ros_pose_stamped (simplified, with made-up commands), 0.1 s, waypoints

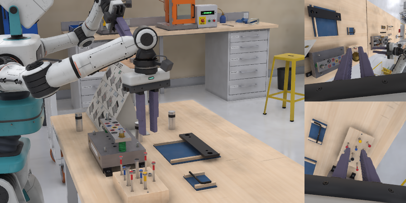R 480 -530 220, 0 0 -100, -91 -42 0, 27. L 488 -9 403, 31 -75 -59, 18 -56 81, 17. Base. Camera 320 -1742 636, 14 95 -27, 99 -15 -3
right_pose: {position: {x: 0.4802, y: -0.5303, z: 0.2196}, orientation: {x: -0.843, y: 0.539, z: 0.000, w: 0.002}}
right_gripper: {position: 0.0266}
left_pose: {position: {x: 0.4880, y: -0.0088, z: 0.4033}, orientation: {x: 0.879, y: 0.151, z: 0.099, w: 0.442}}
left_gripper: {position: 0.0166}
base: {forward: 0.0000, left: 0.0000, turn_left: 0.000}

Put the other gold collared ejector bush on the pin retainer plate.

right_pose: {position: {x: 0.4801, y: -0.5300, z: 0.2193}, orientation: {x: -0.843, y: 0.539, z: 0.000, w: 0.001}}
left_pose: {position: {x: 0.4724, y: -0.0220, z: 0.4118}, orientation: {x: 0.888, y: 0.049, z: 0.152, w: 0.431}}
left_gripper: {position: 0.0000}
